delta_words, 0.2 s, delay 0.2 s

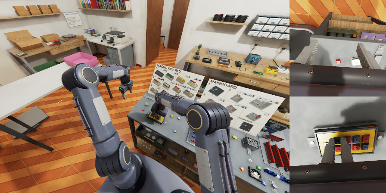R 105 655 411, 0 100 0, -85 0 52, 11. L -139 558 564, 0 100 0, 51 0 86, 78. Base. Camera 694, 0 72 70, 100 0 0

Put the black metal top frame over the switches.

R right 9 up 49 near 6 tipaway 0 open 13 L right 50 down 3 near 8 tipaway 0 B500500500
